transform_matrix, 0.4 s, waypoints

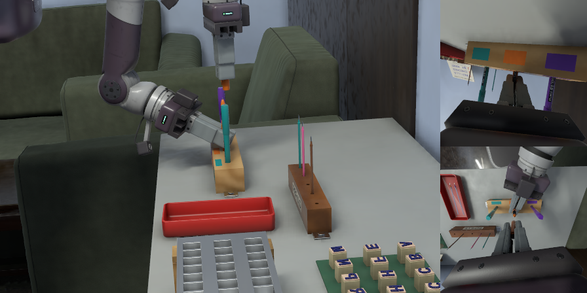R 454 -43 192, 0 0 -100, 2 100 0, 11. L 448 -40 68, 78 -46 -43, 51 86 0, 9. Base. Camera 165 -1286 466, 20 93 -31, 97 -23 -6
right matrix: -1.000 0.017 0.003 0.454 0.017 1.000 -0.001 -0.043 -0.003 -0.001 -1.000 0.192; gripper: 0.011
left matrix: -0.370 0.505 0.780 0.448 0.214 0.863 -0.458 -0.040 -0.904 -0.003 -0.427 0.068; gripper: 0.009
base: 0.000 0.000 0.000

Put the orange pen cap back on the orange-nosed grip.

right matrix: -0.994 -0.105 0.003 0.448 -0.105 0.994 0.000 -0.039 -0.003 -0.001 -1.000 0.184; gripper: 0.000
left matrix: -0.370 0.505 0.779 0.449 0.214 0.863 -0.458 -0.041 -0.904 -0.002 -0.428 0.068; gripper: 0.000
